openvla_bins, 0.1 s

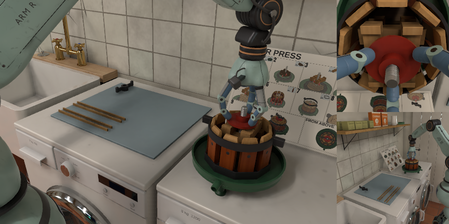R 189 7 725, -1 89 45, -45 -41 79, 54, tips 0 -33 146, 31 18 146, -32 18 146. Base. Camera 523, 1 -89 -46

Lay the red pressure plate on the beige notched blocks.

128 125 126 128 128 128 102 128 128 128 128 128 128 128 128 128 128 128 128
